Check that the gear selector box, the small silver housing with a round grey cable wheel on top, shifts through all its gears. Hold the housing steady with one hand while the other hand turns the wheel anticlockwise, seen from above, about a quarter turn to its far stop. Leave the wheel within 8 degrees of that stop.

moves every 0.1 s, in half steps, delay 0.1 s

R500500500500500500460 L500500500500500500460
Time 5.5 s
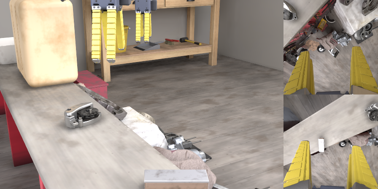C518 R479538437500600500509500600110e420428400 L499552572500600500509500600110e413495579

R497502510501506502460 L491502493499496498460
R493506526501518504460 L478504480497490499460
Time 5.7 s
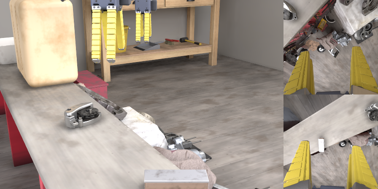C518 R479538437500600500510500600110e420428400 L499552572500600500508500600110e413495579

R489512540502526506500 L467508469495484498500
R488516547500532506500 L461510463495478498460
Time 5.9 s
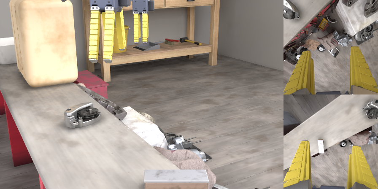C518 R478539441498600501518500598108e421429401 L496552570501600499504501600100e410498577

R485516552501536508460 L457512458495476498460
R486516554503536508460 L458512460495478498500
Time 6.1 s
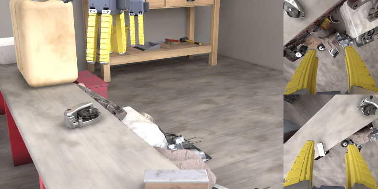C518 R477541446496600501530500595085e423430403 L491554565503600497495504600074e405503573

R486518554503536508460 L456514461494478496500
R485520552503536508460 L456514461496476495500e448536468
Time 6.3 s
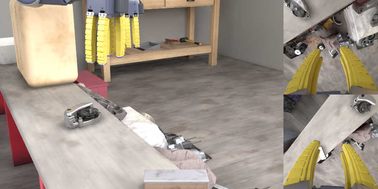C518 R475543452493600503543500590058e424432406 L487555561505600495487506599055e400507568

R487522552503536508472 L458514460497476497500e452534486
R487522552502536506500 L457514458495478498500e456532501
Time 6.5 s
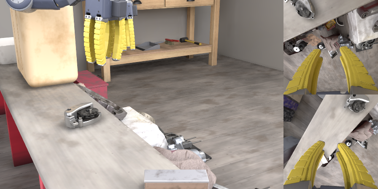C518 R473545458491599505555501583031e426435409 L482556556507600494477508597055e394511565

R486524550502536506500 L458516462493478498500e455534512
R486524550503536508500 L458516462492478496500e457532516
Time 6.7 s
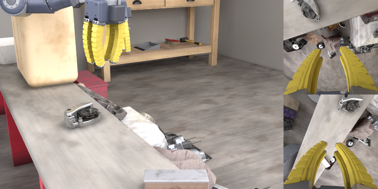C518 R472547464489599506566502575024e427437411 L477558552509599493469510595055e389515564

R487526552503536508500 L458518460494478496500e456530520
R488526549503536508500 L456518461495478498500e460528523
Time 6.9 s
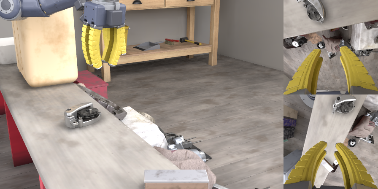C518 R470550469487599509576504565024e428440414 L473560548512599491462513591055e384519566

R488528549503536508500 L458520460493478498500e459524515
R488530547502536506500 L460520461492476496500e460524513
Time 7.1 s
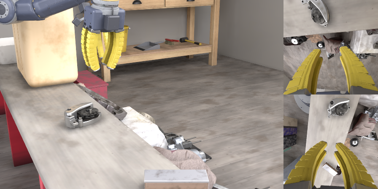C518 R469553475485598512584506554024e429443417 L468561543514599491454515588055e379522568

R487530545502536506500 L458520462494478496500e459522511
R489530545503536508500 L458522462494478496500e461520516
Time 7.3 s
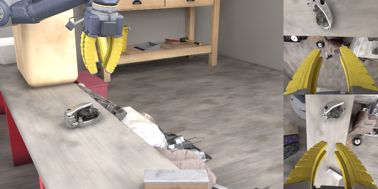C518 R467556480485598514590508542024e430447419 L463564539516598490446517583055e375524569

R489534545503536508500 L460524461492478496500e462518512
R489536547502536506500 L459524464492478496500e456516497
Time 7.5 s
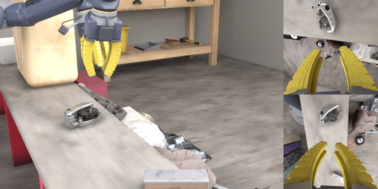C518 R466560485484597517595511529024e430450421 L459566535519598489440520577055e370527571

R488536543502536506500 L459524464494478496500e459516498
R489538540503536508500 L461526463494478496500e465514509
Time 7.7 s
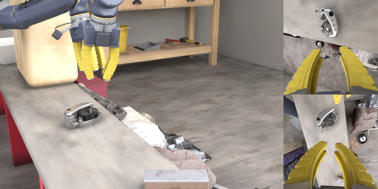C518 R465564490484597520598513516024e430454424 L454569530521597488434523571055e366528571

R489540540503536508500 L462528465494476496500e465512502
R490542538502536506500 L462530465492476496500
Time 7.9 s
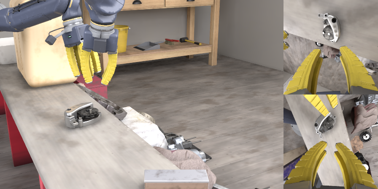C518 R464568494484596523599516502024e430459426 L450572526524596489428525565055e362530571

R491544533502536506500 L463534464492478496500
R493544533502536506500 L465536468494478496500e462508490
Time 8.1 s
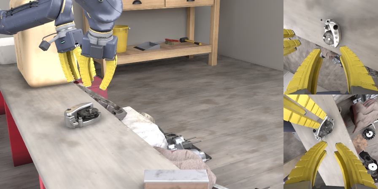C518 R462573498485596525598518489024e429463429 L446575522526596488423528557055e357531570

R494548530503536508500 L466538470495478498500e476508509
R493550526503536508500 L469542473494478496500e479506512
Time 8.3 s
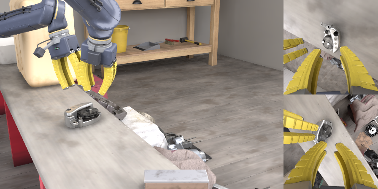C518 R461578502486595528595521475024e428468431 L442579519528595489419530550055e352532569

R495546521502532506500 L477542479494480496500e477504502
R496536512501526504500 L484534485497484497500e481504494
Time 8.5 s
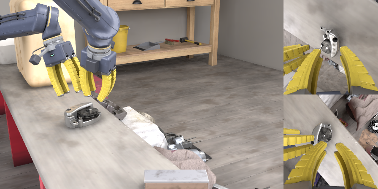C518 R461583505487594531590525463024e426473433 L439584516531595489415532542055e350533570

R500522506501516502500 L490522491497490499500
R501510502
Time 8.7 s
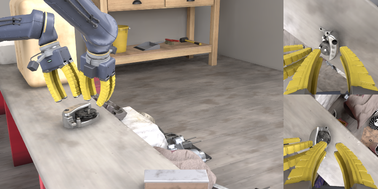C518 R460587506488594532586526456024e425476435 L438587515532594490413533537055e348533569

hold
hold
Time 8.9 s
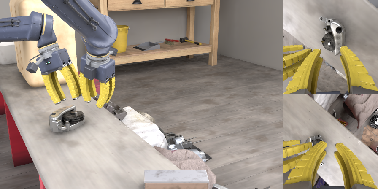C518 R461588506488594532585526454024e425478435 L437588514532594490413534536055e347533569

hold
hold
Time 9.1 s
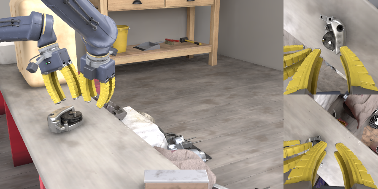C518 R461588506488594532585526455024e425478435 L437588514532594490413534537055e347533569

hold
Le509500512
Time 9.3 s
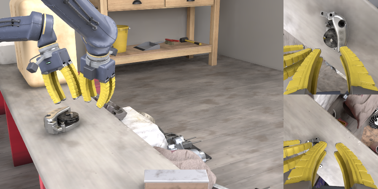C518 R461588506488594532585526455024e425477435 L438588514532594490413534537055e347533569

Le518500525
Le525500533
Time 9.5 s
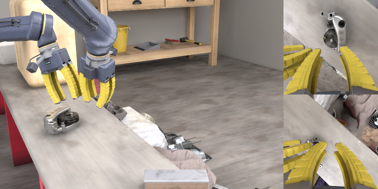C518 R461588506488594532585526455024e425477435 L438588514532594490413534537055e348533570

R493500498500496500500 L493500494500498500500e517500522
R479500491499490498500 L479500482500490500500e491502493
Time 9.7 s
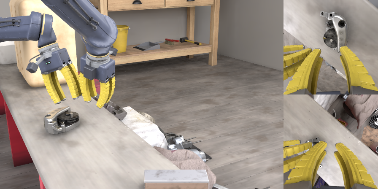C518 R460588506488594532585526455024e425477435 L437588514533594490413534536055e351533574

R465502481501482497500 L460502468500482500500e466502466
R455502476502476499500 L450502457500476500500e465502462
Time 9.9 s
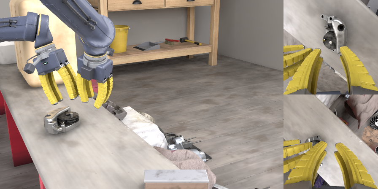C518 R458588504488594531588525459024e425477434 L434588512533594492411534532055e350533573

R452504475500476500500 L450502457500476500500e477500472
R461502480500480500500 L457502465500480500500e490500484
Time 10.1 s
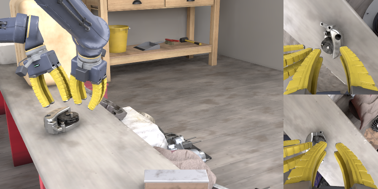C518 R453588501485594531591525468024e424476431 L429588507533594495409534524055e346533569

R474502486500486500500 L469502475500486500500e497500492
R487500494 L484502487
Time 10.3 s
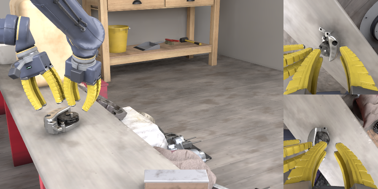C518 R449588499483594530593525474024e423476428 L425588503534594497408534517055e345533567

R496500500501498502500
hold
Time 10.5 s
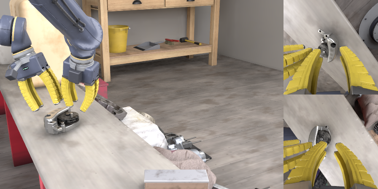C518 R448588499483594529594525476024e423475427 L424589502534594498407534516055e345533567

hold
R503504501498498501500 L508518499
